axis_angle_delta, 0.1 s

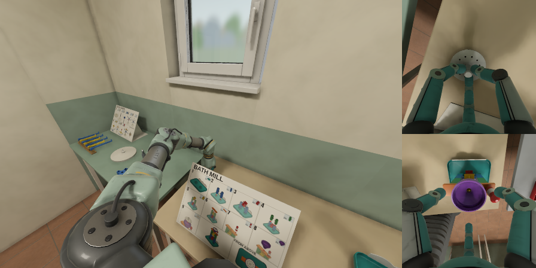R 646 -272 329, 0 0 -100, -36 -93 -1, 102, tips 0 -56 147, 52 30 147, -52 30 147. L 524 526 29, 5 3 -100, 98 -21 5, 11, tips 0 12 146, 13 -7 146, -12 -7 146. Base. Head 50 30. Camera 85 71 686, 55 67 -50, 77 -64 0

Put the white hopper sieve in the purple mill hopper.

right position: 0.0 0.0 0.7; gripper: 10.2; thumb: 0.0 0.0 0.0; index: 0.0 0.0 0.0; middle: 0.0 0.0 0.0
left position: 0.0 0.0 0.5; gripper: 0.0; thumb: 0.0 -0.6 -0.3; index: -0.7 0.4 -0.3; middle: 0.8 0.4 -0.4
base: 0.0 0.0 0.0
head: -0.1 0.0
